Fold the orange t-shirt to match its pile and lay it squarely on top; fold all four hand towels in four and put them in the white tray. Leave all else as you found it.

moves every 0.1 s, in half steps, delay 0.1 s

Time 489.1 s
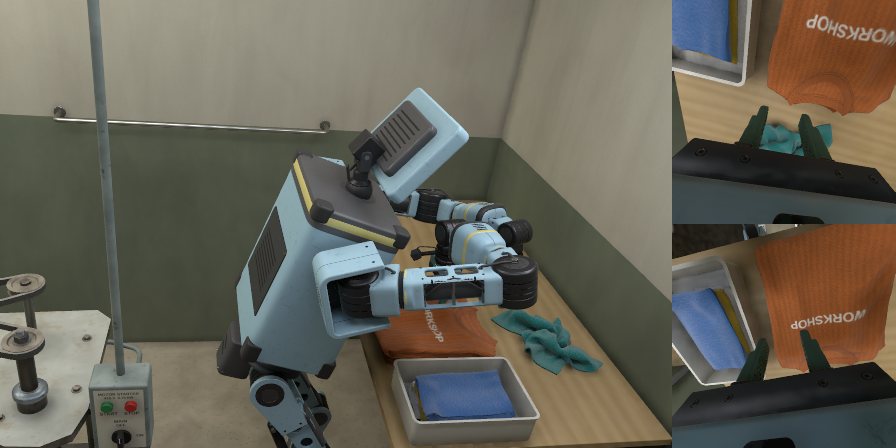C528 R602746608500600497482503598044e620679539 L645746616500600496483504598044e598707678

B515537500
B515536500
B514535500
B513533500
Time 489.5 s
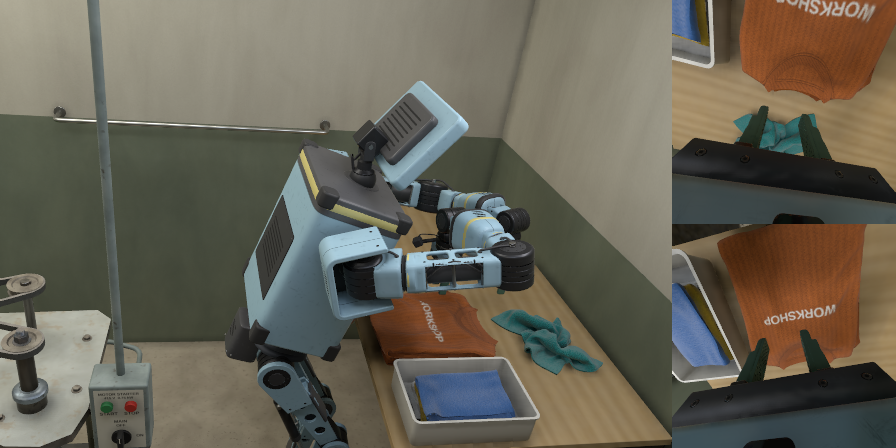C528 R605746625500600497482503598044e623679555 L649746633500600496483504598044e601707695

B512530500
B511527500
B510524500
B509522500
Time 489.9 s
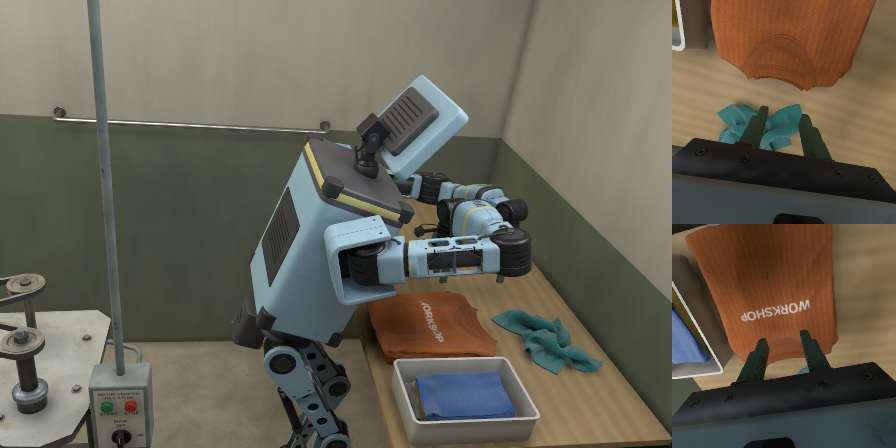C528 R608746639500600497482503598044e626679568 L651746647500600496483504598044e604707708

B507518500
B506514500
B504510500
B502507499
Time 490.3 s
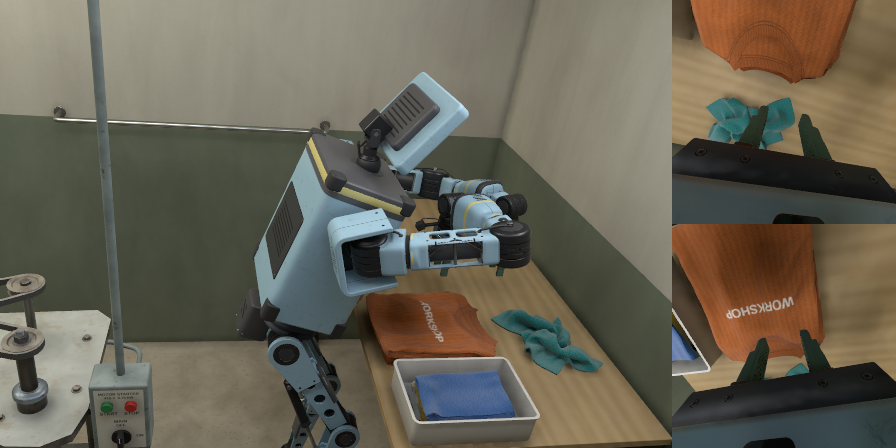C528 R610746647500600497482503598044e627679575 L653746655500600496483504598044e605707715

hold
hold
hold
hold
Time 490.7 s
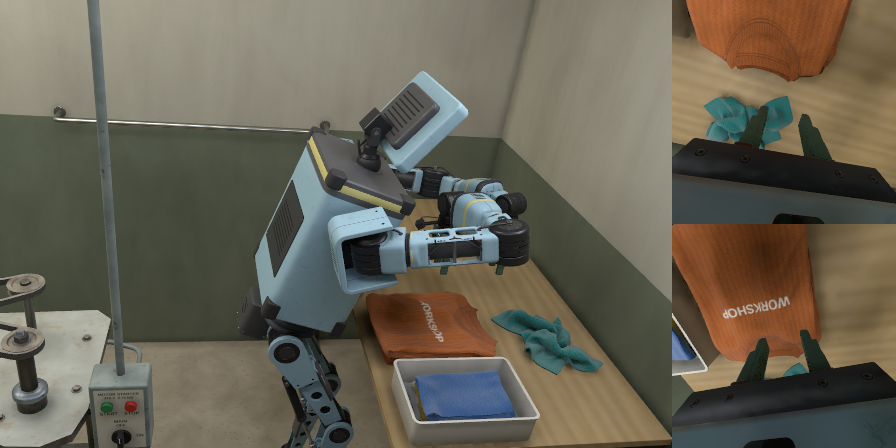C528 R609746648500600497483503598044e627679575 L653746655500600496483504598044e605707715

hold
hold
hold
hold
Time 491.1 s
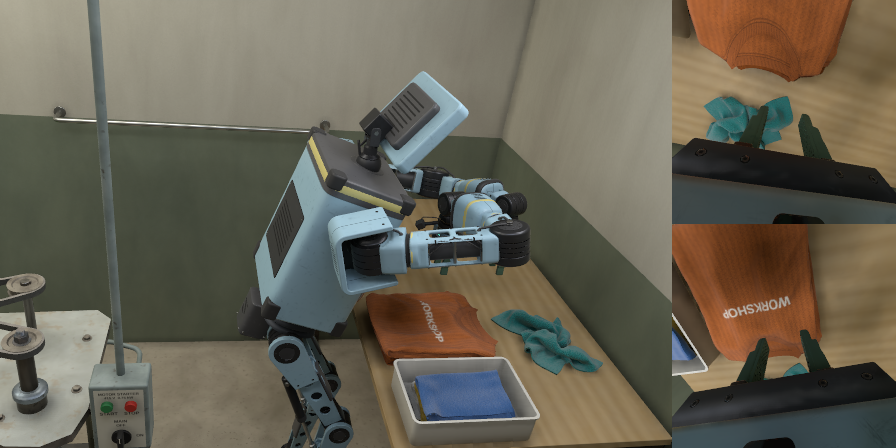C528 R610746648500600497483503598044e627679575 L653746655500600496483504598044e605707715

R506500500500498500500 L500500508500504500500
R513500501500496500500 L500500517500510500500
R520502502500496500500 L500500523500514500500
R526502502501494501500 L501500528503516500500
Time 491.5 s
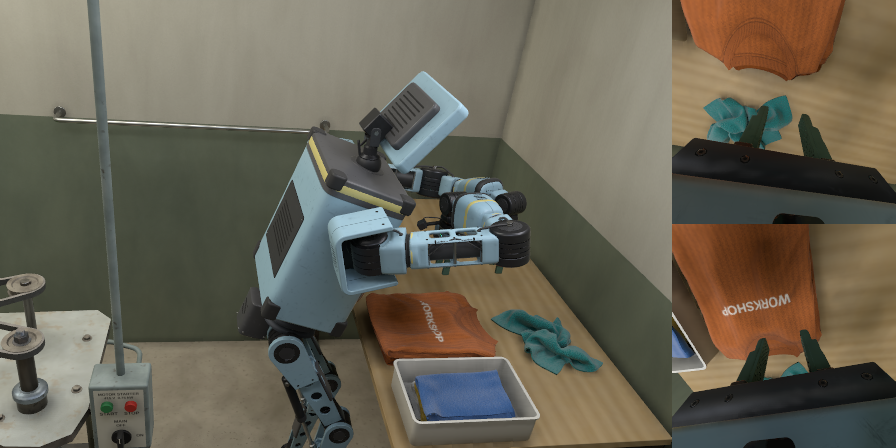C528 R612746648500600497480503598044e627679575 L653746658500600496489504599044e605707718

R530504504501492501500 L501502537503520500500
R534504505503490500500 L501500540501524499500
R537506505503490500500 L499500544500526500500
R538506504500490500497 L499500544501526501500
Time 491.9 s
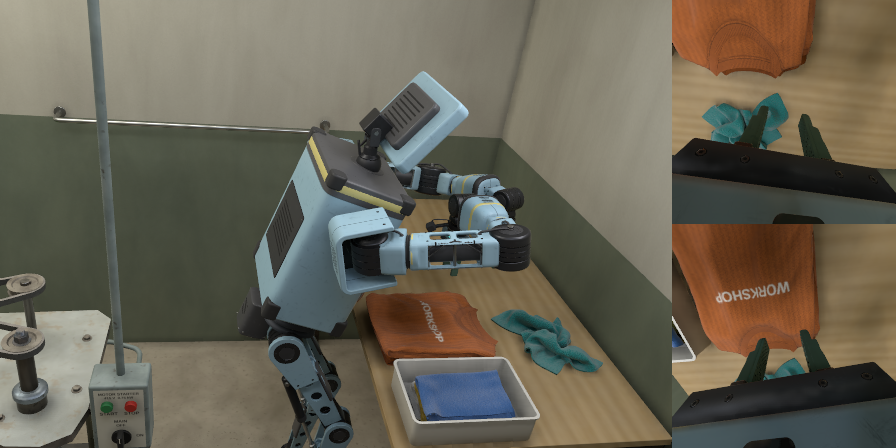C528 R619747649500600499474501596044e627682573 L653746667500600497506503600044e603707725

R538508504500490500497 L499502541503524500500
R538510506503490500500 L499502541503524500500
R538510506503490500500 L501500542503526500500
R537510505501490501500 L501500542503526500500
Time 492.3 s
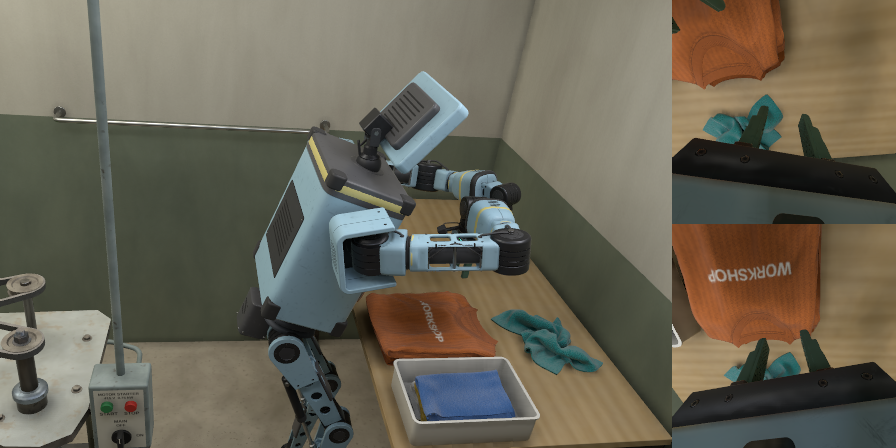C528 R628749649500600500466500594044e628684573 L653746676500600499525501597044e602707731

R537510505500490500500 L499500541503526500500
R538512506501490499500e502504507 L498502540500528500500
R538514506501490499500 L499502541500530500500
R540516505500490500500 L499502541500530500500e486492531
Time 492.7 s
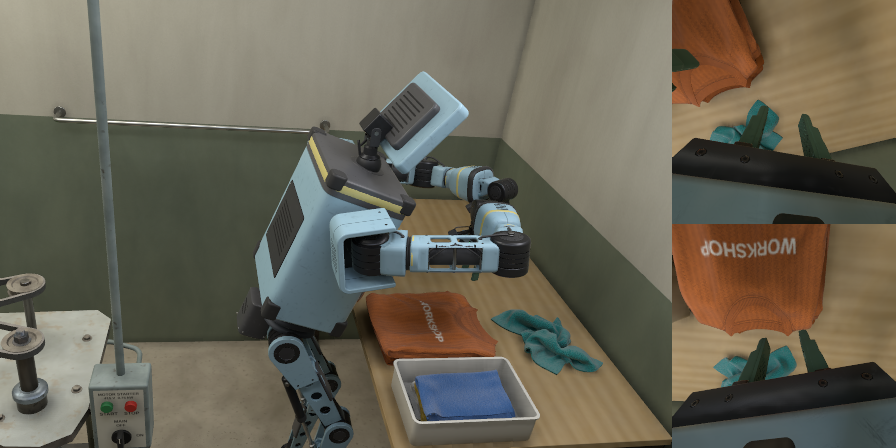C528 R636752650500600500459500591041e628686574 L652747685500600499545501589044e599707738

R540520505500490500500 L498502540500532500500
R538522506500490500500 L499504541500532500497
R538526506500490500500 L501508540500530500500
R541526506501490499500 L499506538501530499500
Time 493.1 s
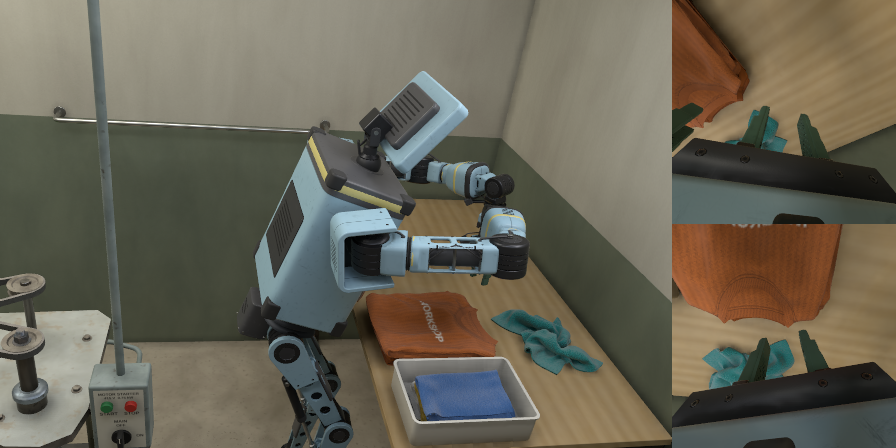C528 R645756651499600500452500588041e629690577 L652748694500600499565501576041e596706744

R540530505500490500500 L499506538501532499500
R538532506500488500500 L499508538501532501500
R538534506500488500500 L499508538501532501500
R540536505500490500500 L498508540500530500500
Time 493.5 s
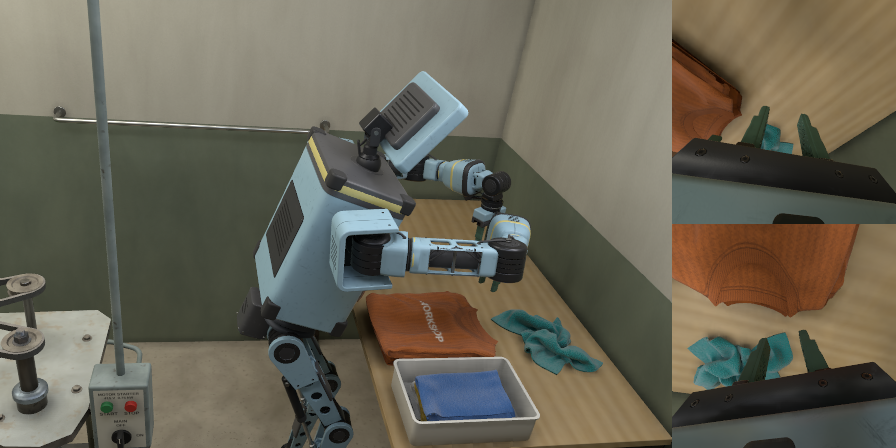C528 R653763652499600500445500583041e629695581 L652749702499600500581501558041e593707749

R540538508501490499500 L499510538500530500500
R540540508501490499500 L499510538500532500500
R540542508500490500500 L498510537500532500500
R538540506500490500500e498522531 L498510534500530500500
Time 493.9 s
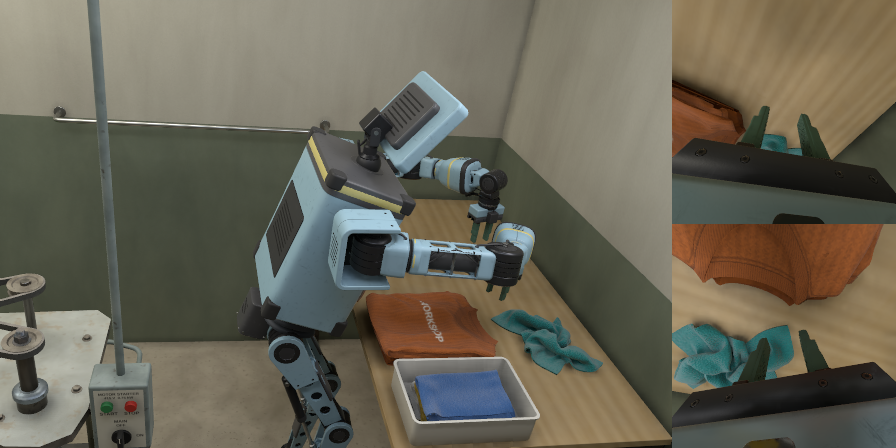C528 R662772654499600500439499579041e629701586 L651751710499600499593501538041e590707754

R533538506501492499500e498518528 L499510530500526500500
R531532505501494499500 L499508527500522500500
R524528504500494500500 L499506521501518499500
R517520503 L499506516501514499500
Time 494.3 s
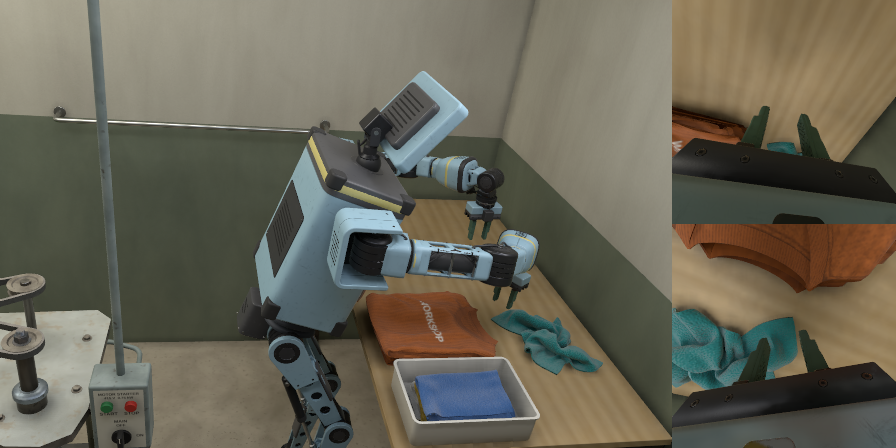C528 R668779655499600500435499576041e628706592 L651753716500600500598500521041e588708757

R509510503500498497500 L500504508
hold
L500500500
R500500500500500500500
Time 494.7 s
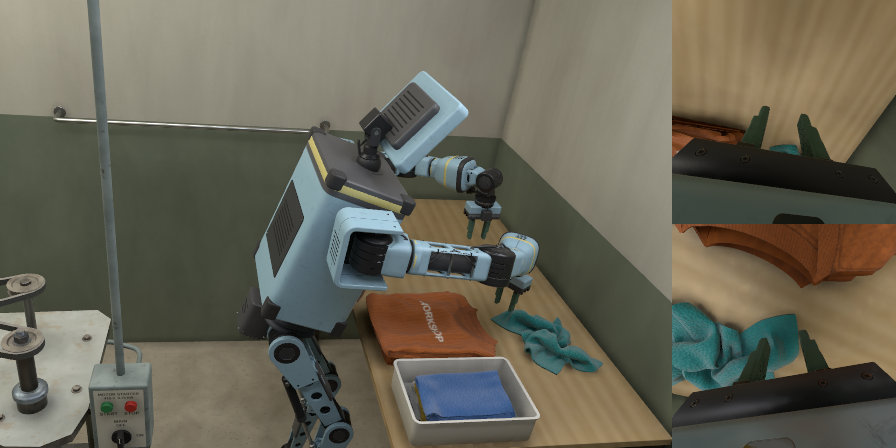C528 R670781655500600500434500575041e628706593 L651753717500600500598500518041e587708757

R500502500500500500497
R501510499500502500497
R506520497500504500500
R507532496500506500500
R507538496500506500500
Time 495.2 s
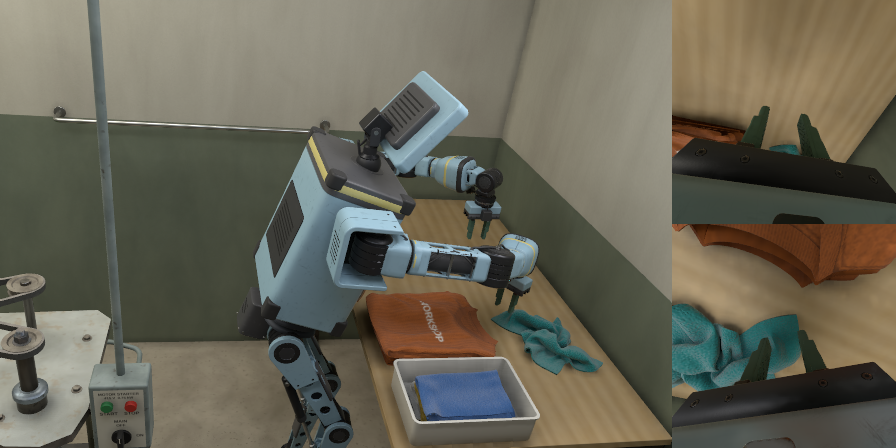C528 R670784654500600500435500576038e627709594 L651753717500600500598500518041e587708757

R507540496501506501500
R510536496500506500500
R507534496500506500500
R506526497500506500500
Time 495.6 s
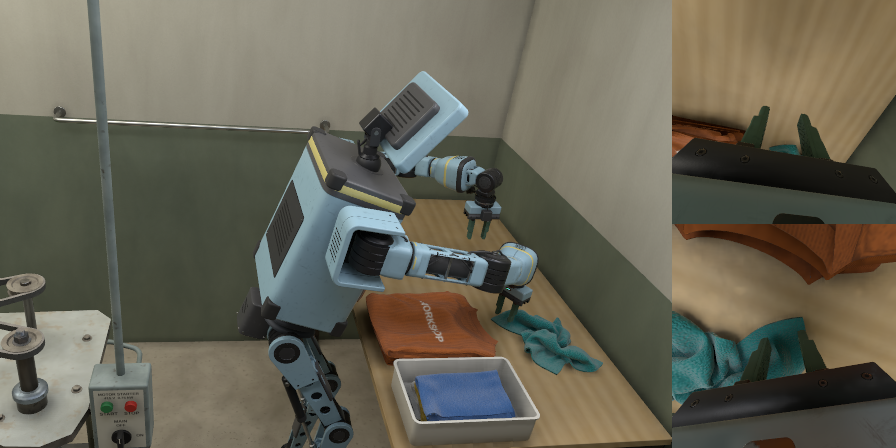C528 R672792653500600500439500579038e626714596 L651753717500600500598500518041e587708757

R503514497
hold
R500500500
hold
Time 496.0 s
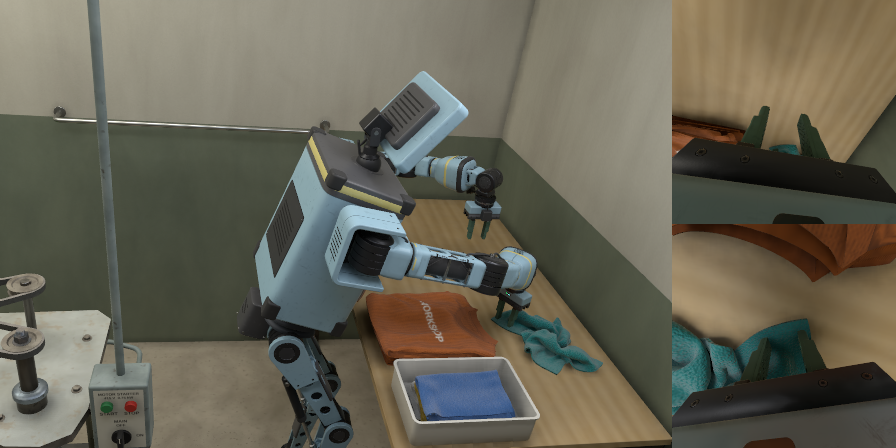C528 R672795653500600500441500580038e626715597 L651753717500600500598500518041e587708757

R500502500
R500504500
R500506500
R500506500
R500508500
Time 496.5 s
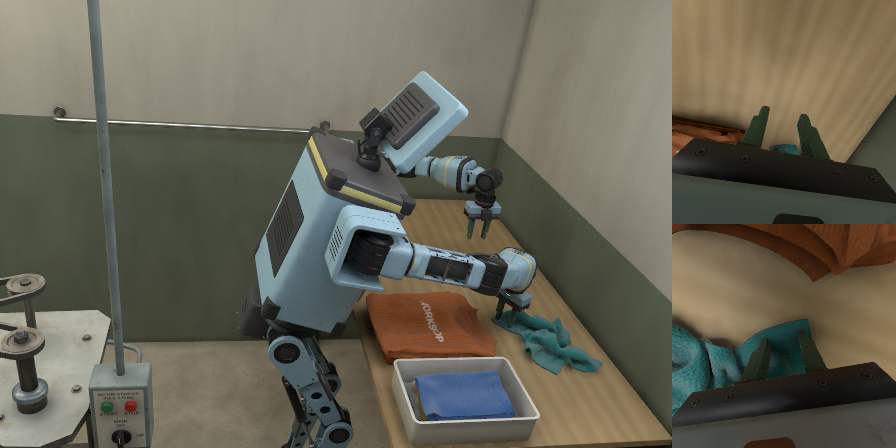C528 R672795653500600500441500580038e625716597 L651753717500600500598500518041e587708757

R500508500
R500508500
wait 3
R500508500500500500494
R500506500
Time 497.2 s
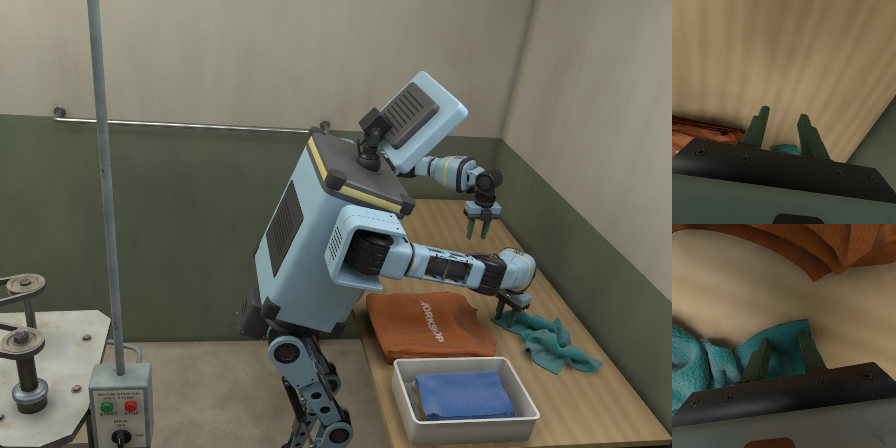C528 R672796653500600500441500580038e625716597 L651753717500600500598500518041e587708757

hold
hold
R499508499500500500494
hold
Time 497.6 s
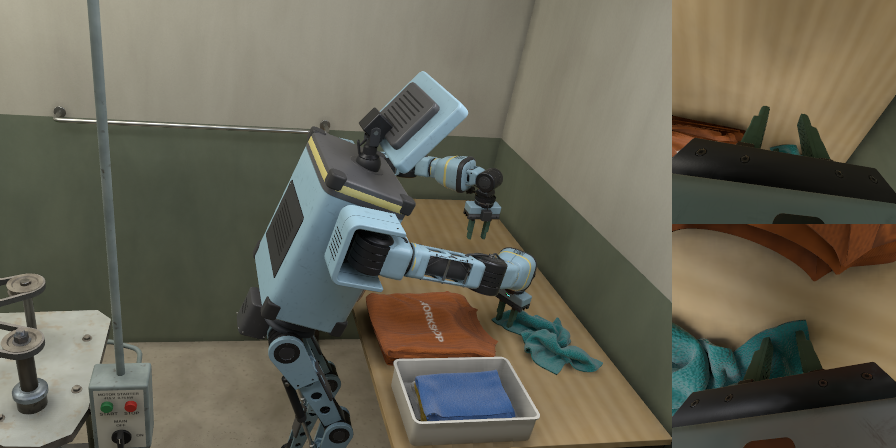C528 R673796653500600500441500580027e625716597 L651753717500600500598500518041e587708757

R499506499500500500494
hold
R499508499501500501495
hold
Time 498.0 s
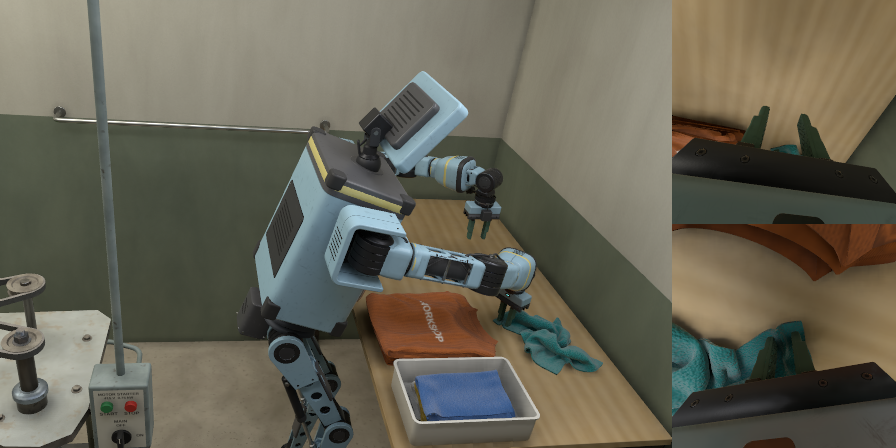C528 R673796653500600501440500580017e625716597 L651753717500600500598500518041e587708757

R499508499499500501497
hold
R499508499500500500496
hold
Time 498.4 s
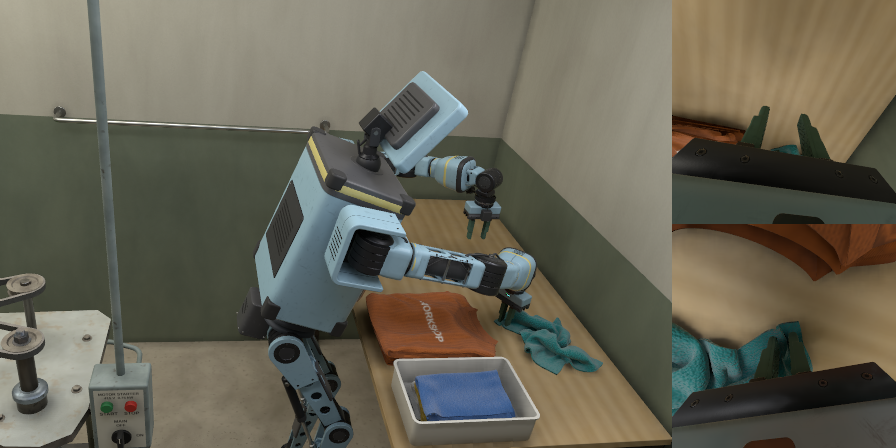C528 R673796653500600500440500580012e625716597 L651753717500600500598500518041e587708757

R499508499500500500496
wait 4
R497506500
hold
R497508500
hold
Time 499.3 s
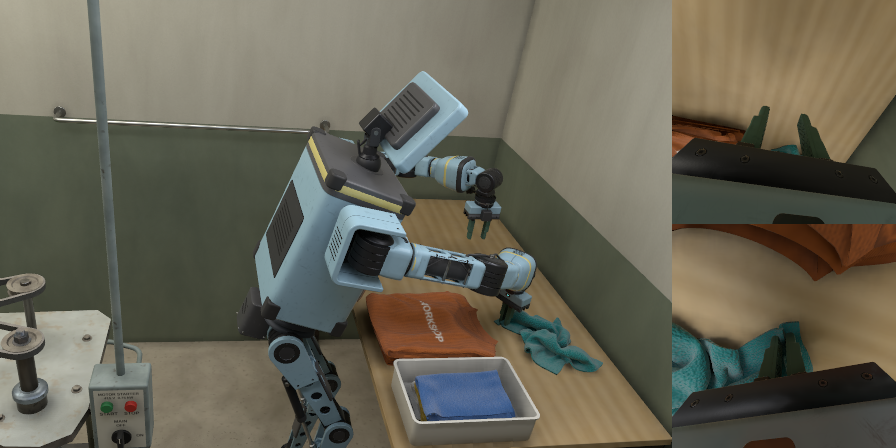C528 R673796653501600500441500580008e625716597 L651753717500600500598500518041e587708757

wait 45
R497510500
hold
R497508500
hold
hold
hold
R497506500
R497504500
R497502500
R499500501
R499498501
R499496501
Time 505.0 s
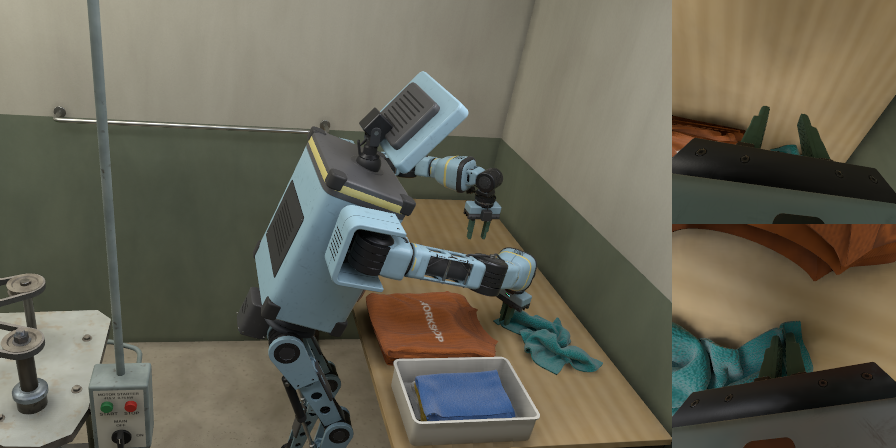C528 R673795653500600500440500580007e626716597 L651753717500600500598500518041e587708757

R499490501499500501495 L500500500
R497486503
R497480509
R497474511
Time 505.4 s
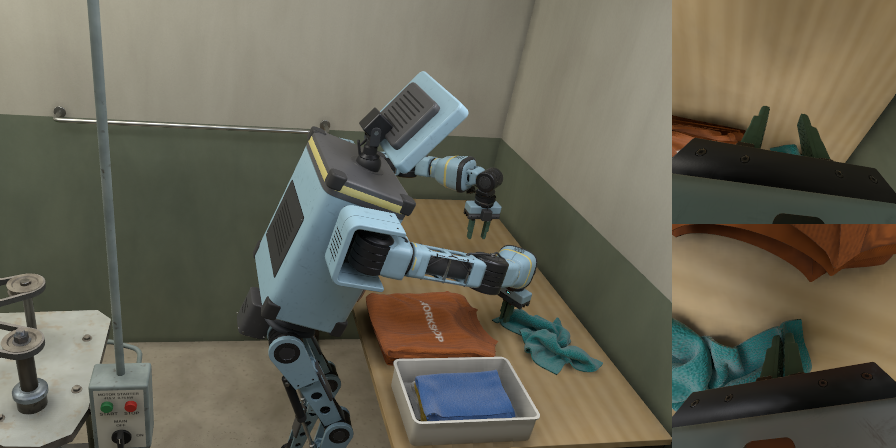C528 R672792654500600500440500580004e626715597 L651753717500600500598500518041e587708757

R495472517
R493474521
R493478524
R493482524
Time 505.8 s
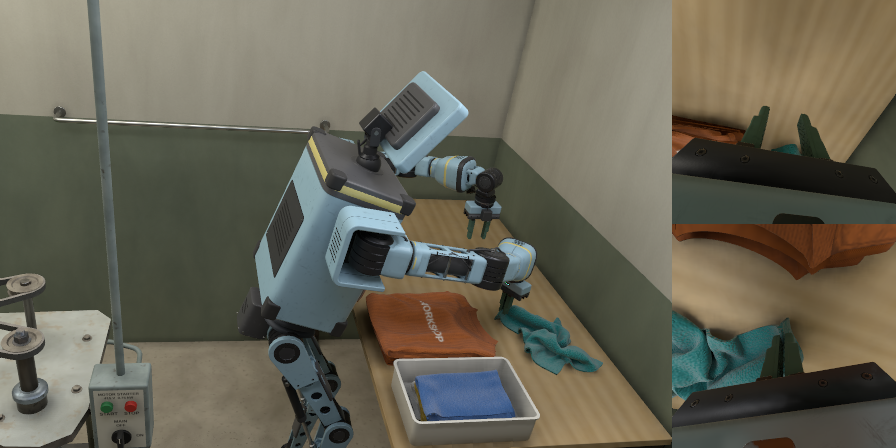C528 R671786658500600500440500580004e626712599 L651753717500600500598500518041e587708757

R495492514
R499498504
hold
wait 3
B500502500
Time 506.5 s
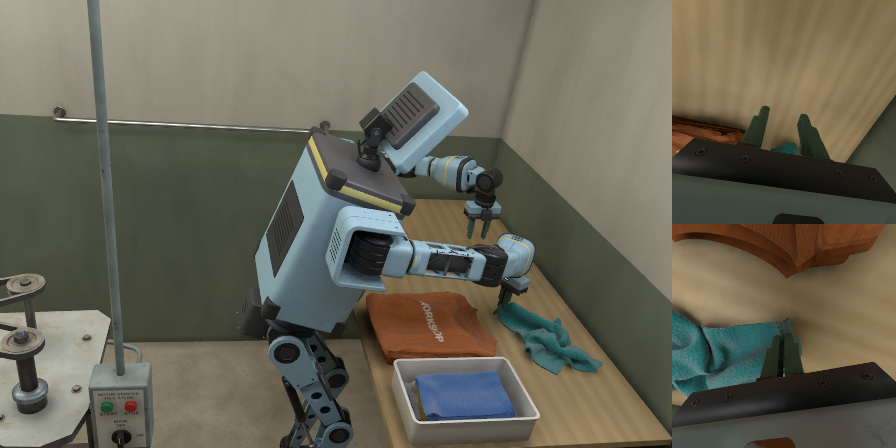C528 R670785660500600500440500580004e626711601 L651753717500600500598500518041e587708757

B500506500
B499510500
B499514500
B499518500
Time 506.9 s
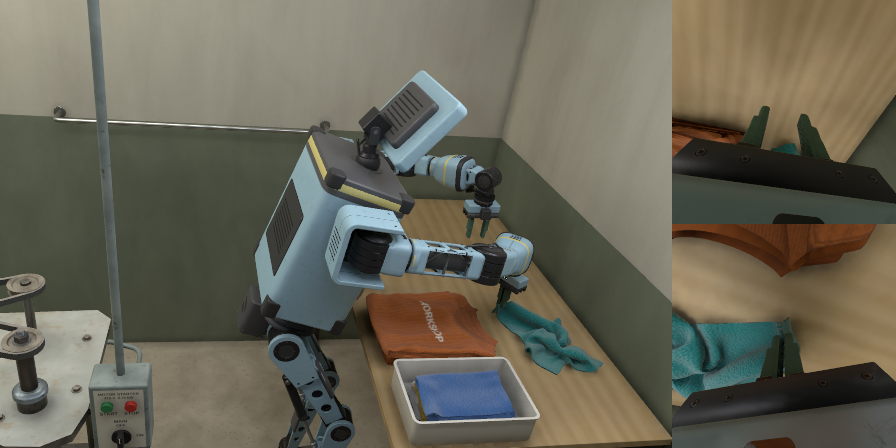C528 R669785664500600500440500580004e625711604 L650753721500600500598500518041e586708761

B499522500
B499526500
B499529501
B499531501
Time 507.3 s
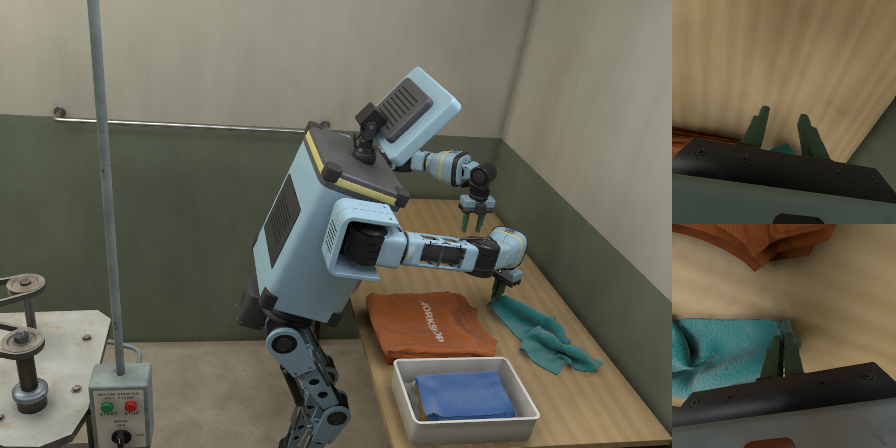C528 R667785674500600500440500580004e622711615 L648753731500600500598500518041e584708772

B498533500
B498535500
B498537500
B498538500
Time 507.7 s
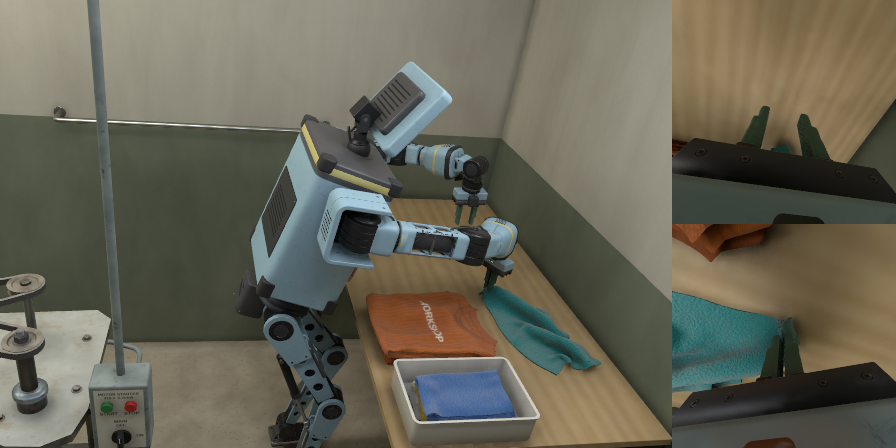C528 R663785689500600500440500580004e619711630 L644753746500600500598500518041e580708787

B498538500
B499538501
B499537501
B498537500
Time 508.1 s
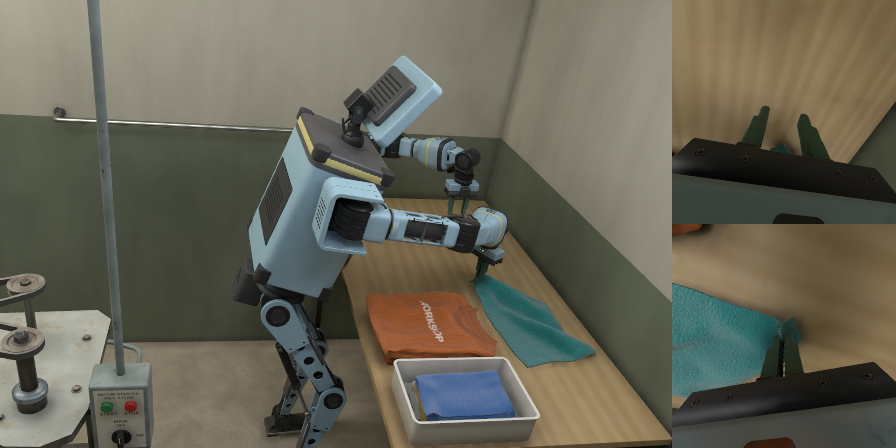C528 R660785706500600500440500580004e615711646 L640753763500600500598500518041e576708803

B498535500
B498533500
B499531500
B499529500
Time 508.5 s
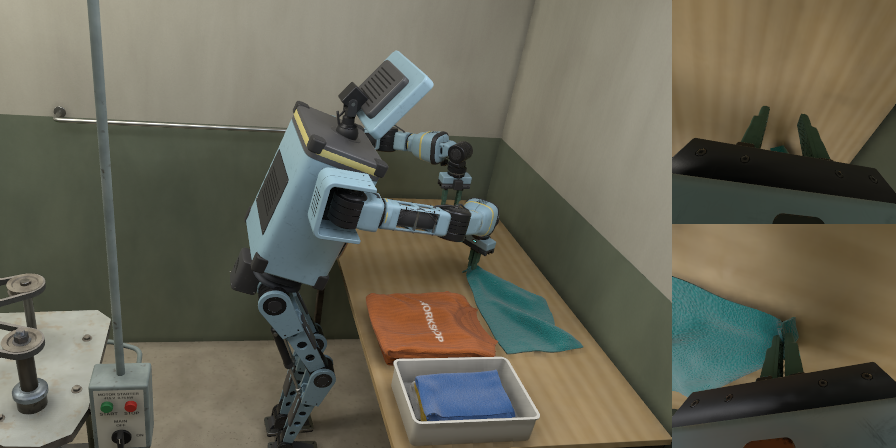C528 R656785720500600500440500580004e612711660 L637753777500600500598500518041e573708817

B499526500
B499522501
B499518501
B499515500
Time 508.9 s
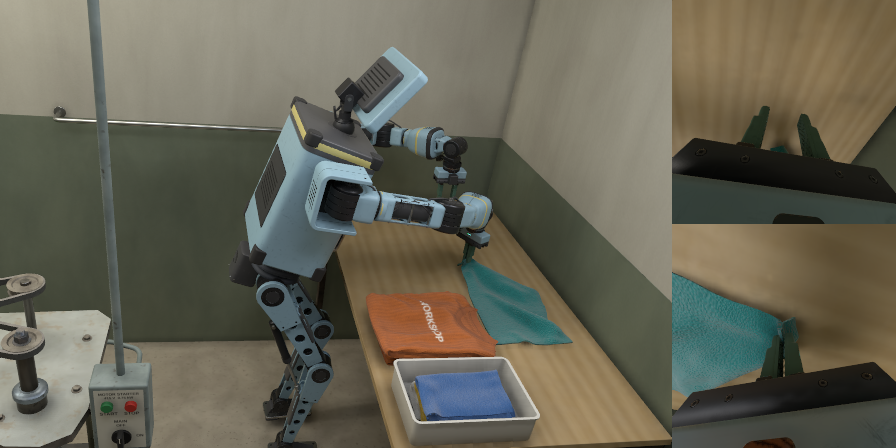C528 R654785730500600500440500580004e610711670 L634753787500600500598500518041e570708827

B499511499
B500506500
hold
hold
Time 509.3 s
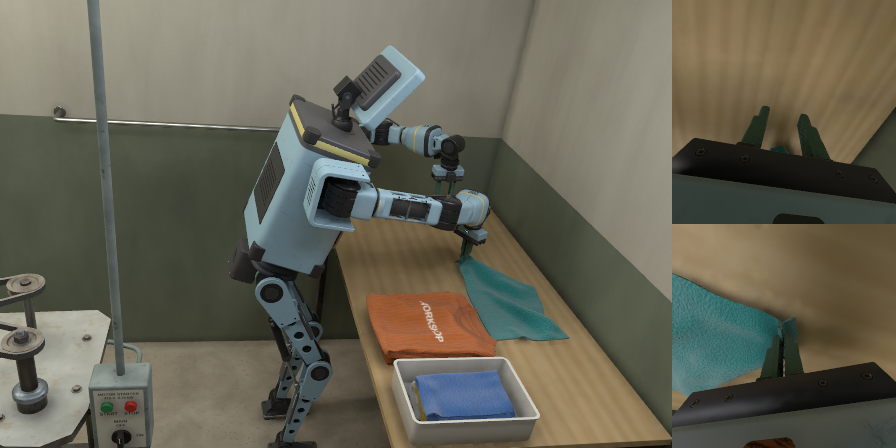C528 R653785733500600500440500580004e609711673 L634753790500600500598500518041e570708830

hold
hold
hold
hold
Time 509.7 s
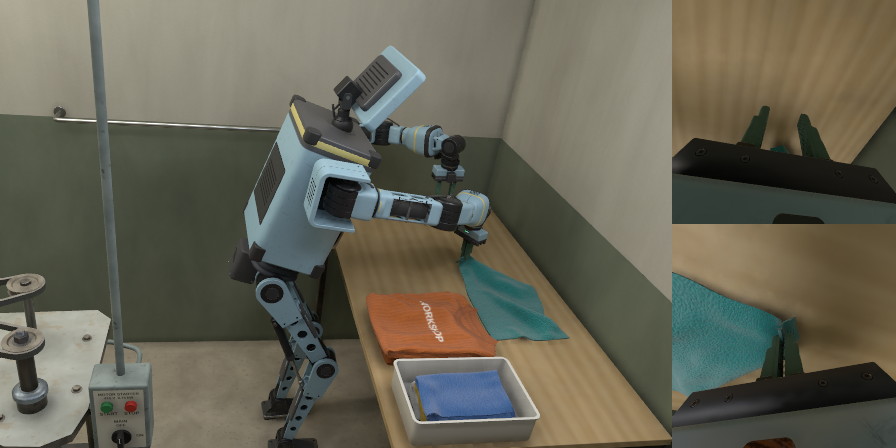C528 R653785733500600500440500580004e609711673 L634753790500600500598500518041e570708830

hold
R497500509 L504500510
R495498517500498500500 L510500521500502500500
R491498524500496500500 L513498532
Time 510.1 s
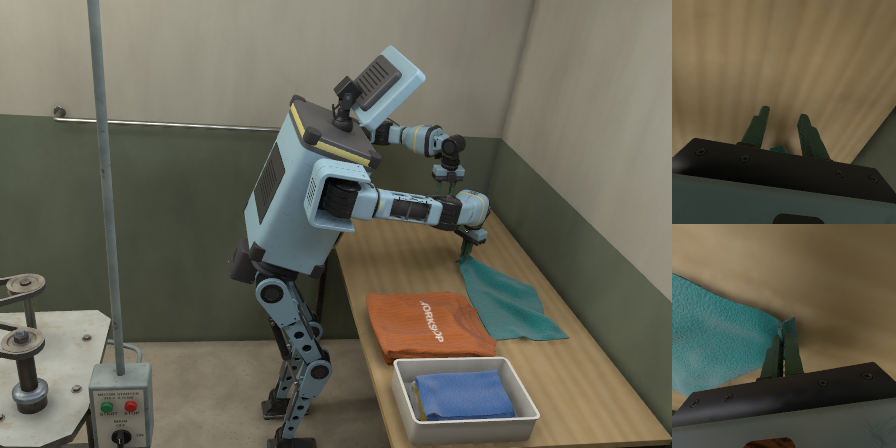C528 R653785734499600500440500580004e608712675 L635753792500600500598500518041e570708830

R486498529500496500500 L516498538500502500500
R484498534500496500500 L519500544500502500500
R479498539500494500500 L522500546501504499500
R477498539500494500500 L522498549501504499500
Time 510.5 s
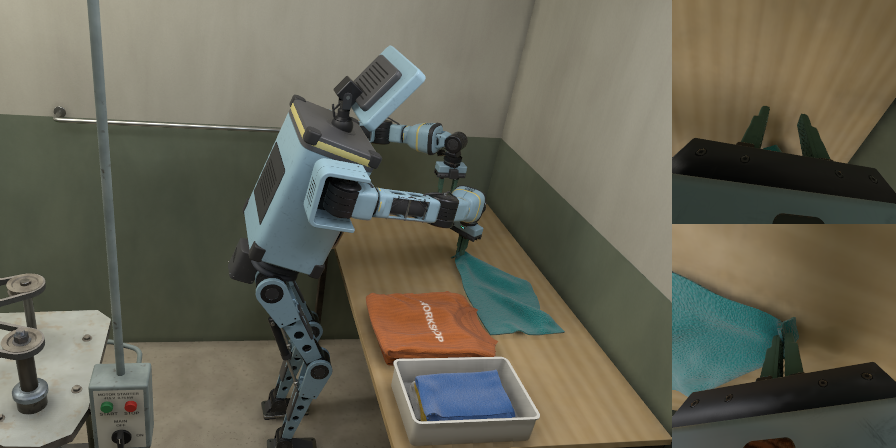C528 R649785743499600500437500577004e607712680 L639753802500600500599500515041e569707831

R475498537500494500500 L522498546500504500500
R474498536500494500500 L518498542500504500500
R474498533500494500500 L515500537
R472498532500494500500 L512500534501504499500
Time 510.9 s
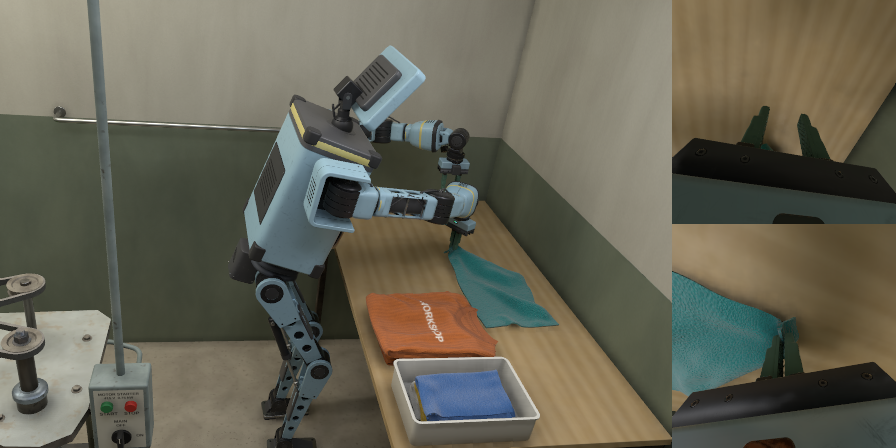C528 R644784749499600500434500575004e604712686 L643753810500600500599500513041e569706830

R471498530500494500500 L509500528
R468500527500492500500 L506500525500504500500
R465500527500490500500e496492513 L505500524500506500500
R461498526500490500500e496490513 L503500520500506500500
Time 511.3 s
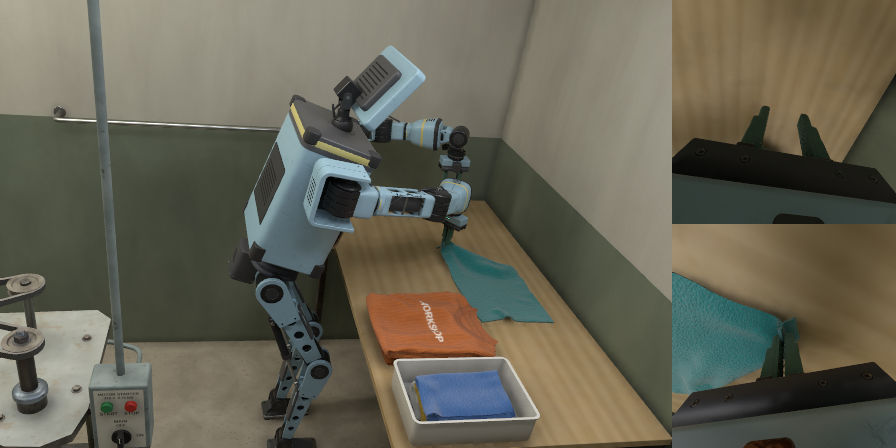C528 R637784756499600500430500571004e603712689 L644753816500600500600500509041e569706830

R459496528500490500500 L503502520500504500500
R457498525500490500500 L503500517501506499500
R454502522500490500500 L502504516500506500500
R452498518500490500500 L502502516500506500500
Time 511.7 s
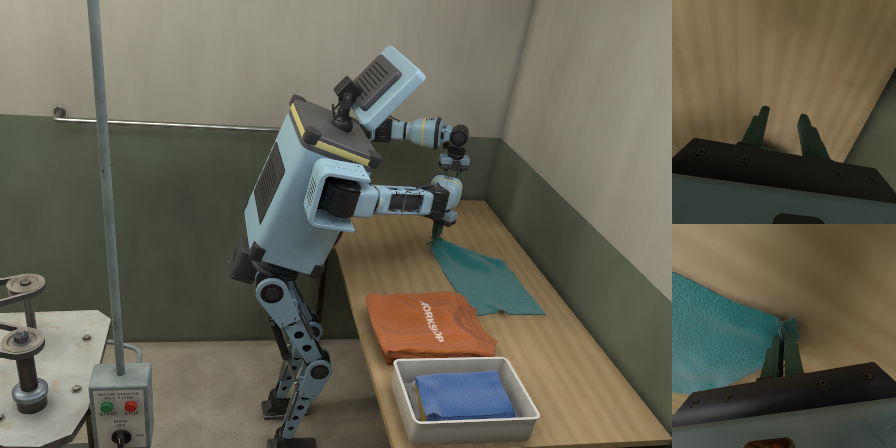C528 R628784761500600500425500566004e602711691 L645753819500600500600500505041e569705831

R454496514500490500500 L503502511
R455498506501490501500 L502502507500504500500
R455500501501488501500 L501502504500506500500
R455500495500488500500 L500502500501508499500
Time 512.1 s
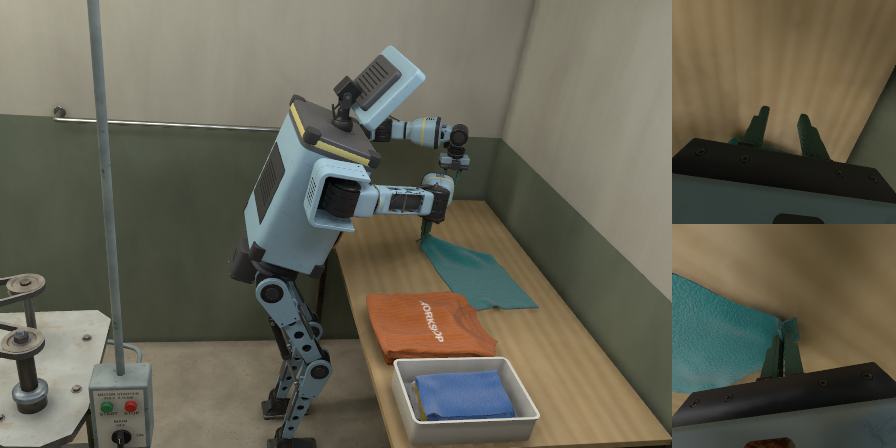C528 R618784763499600500420499560004e603711690 L645754821500600499600500502041e569705831

R456498491500486500500e510490487 L501502496503510500500
R456498488500486500500e510488484 L501502490501510501500
R454500484499486501500e508494486 L503502483500510500500
R453500482499486501500e507496484 L502502480500510500500
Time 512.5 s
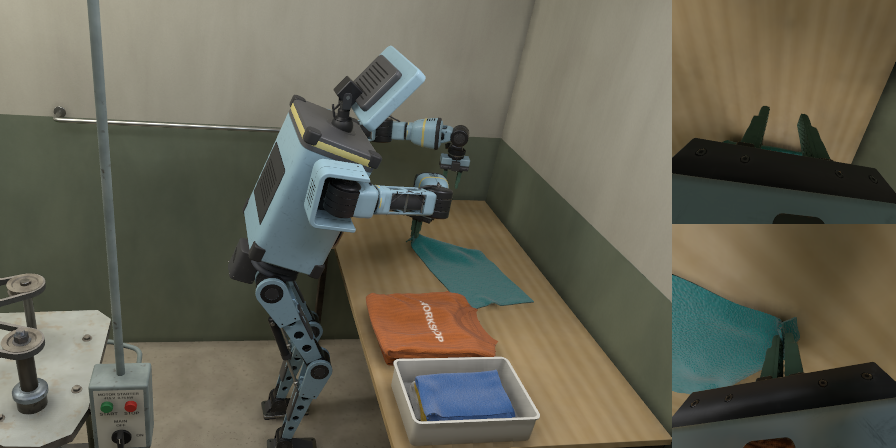C528 R608784761500600500414500552004e605709687 L645754819500600500600500494041e570705830

R453500482500486500500e507496484 L504504479500510500500
R456498482500486500500 L505504474500510500500
R459500480501486501500 L505506472500510500500
R461500479501488501500 L505506472500512500500
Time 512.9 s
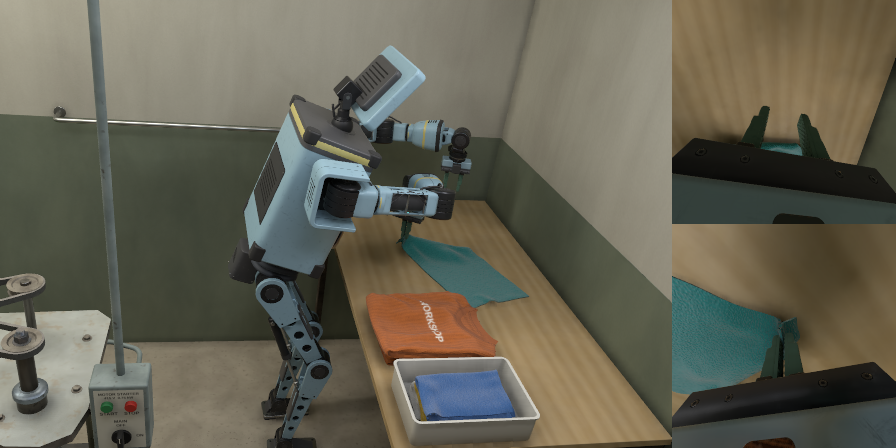C528 R598784757500600500410500543004e606709683 L646755814500600500599500487041e571706828

R464500479500488500500 L505504472500512500500
R468500475499488501500 L505504466500512500500
R470500471499490501500 L505506463500512500500e511496486
R473500465500490500500 L508508460500512500500
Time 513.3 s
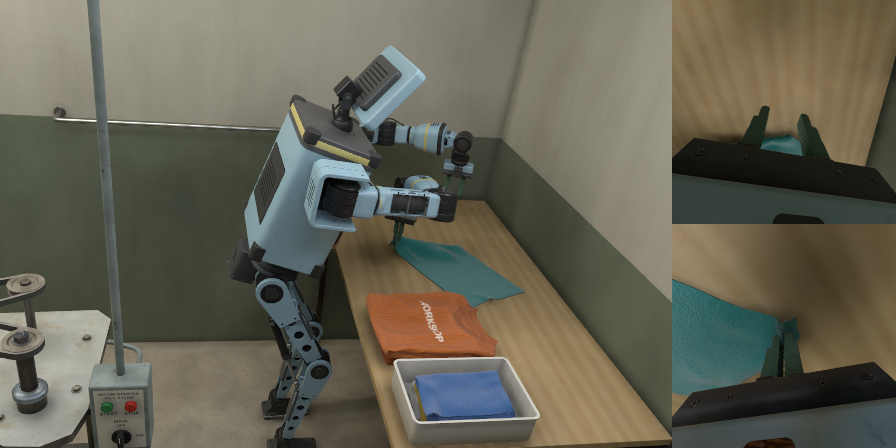C528 R591784752499600500406499535004e607709679 L648756807500600500597500478041e573706825

R475500462500488500500 L508506457500512500500
R477500458500488500500e509490473 L508508452500512500500
R481498456500490500500 L509508453500512500500
R484498459499492501500 L509508456500510500500
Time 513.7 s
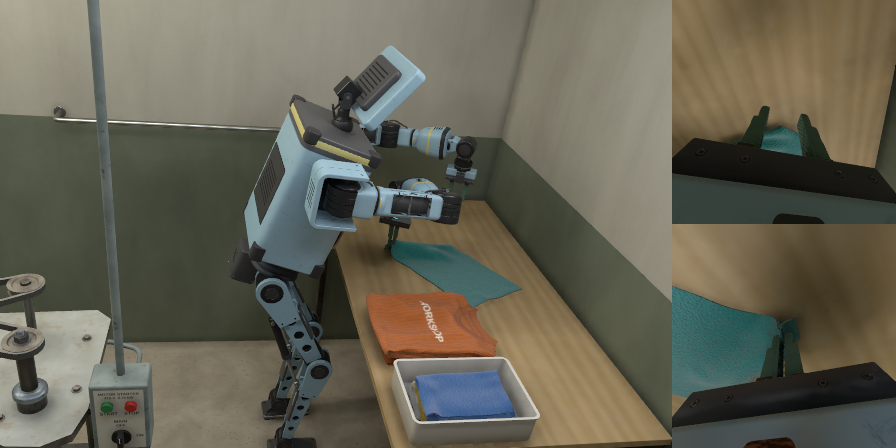C528 R586783743500600500404500528004e610707673 L649758797500600500595500469041e577707820

R488500463499492501500 L508506460500508500500
R491500469500494500500 L505504469500506500500
R493500479500496500500 L504504476500506500500
R497500489 L501504487
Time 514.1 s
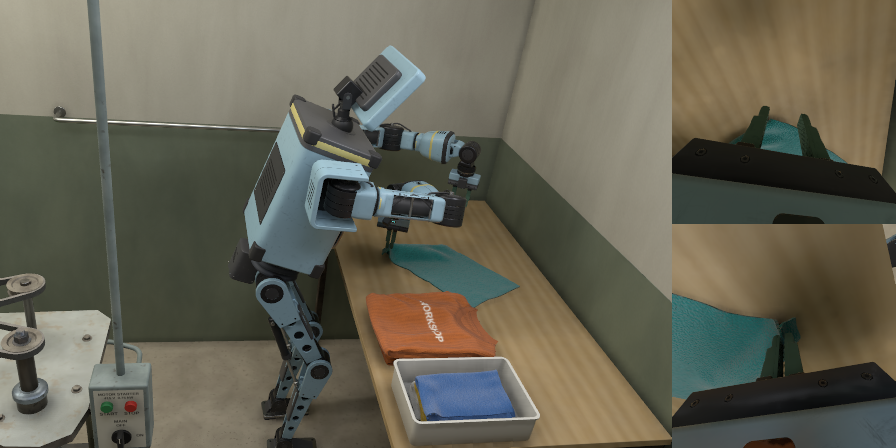C528 R584783737499600500403499524004e611706668 L651759790500600500593500464041e579708816

hold
R500500500500498500500
hold
hold
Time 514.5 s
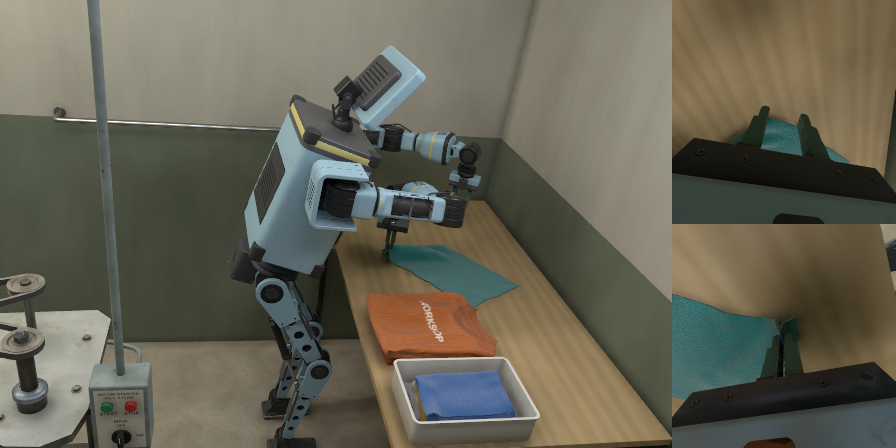C528 R584783736499600500403499523004e611706668 L651759790500600500593500463041e579708815

R500502500 L497504494500504500500
R500504500 L493508487500508500500
R500506500 L488514480500512500500
R500506500 L488518475500514500500
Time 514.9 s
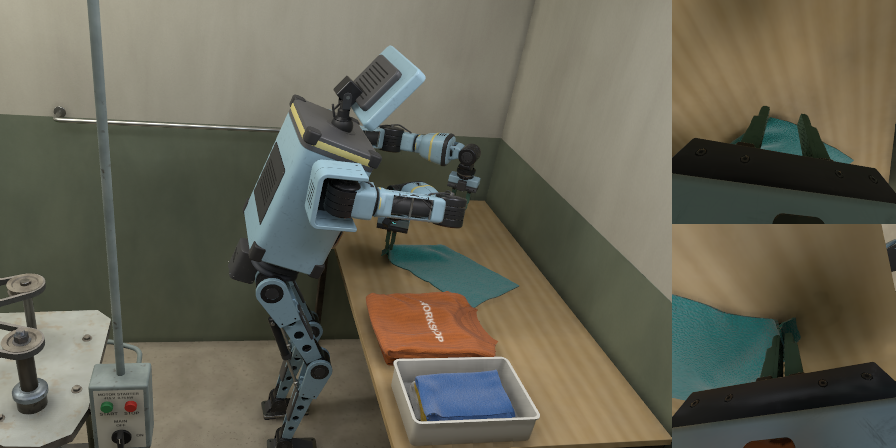C528 R584784736499600500403499523004e611707668 L649761787500600500591500458041e579709816

R500506500 L484524471499518501500
R501506501 L482526466499520501500
R501508501 L482524466500520500500
R500508500 L482524466499520499497
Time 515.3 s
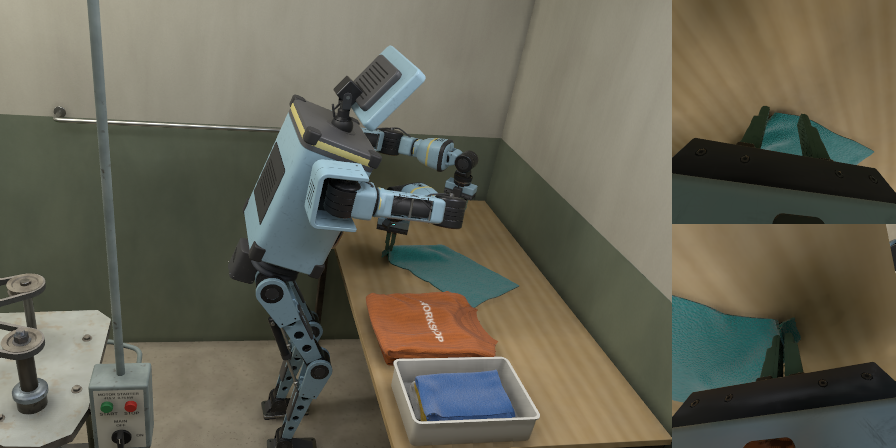C528 R584786736499600500403499523004e611708668 L646766780500600500584500446041e578712815

R500508500 L481526468499520499500
R501508501 L482524469500520500500e500508497
R501508501 L482524466500520500500e503506494
R501508499 L482524466500518500500
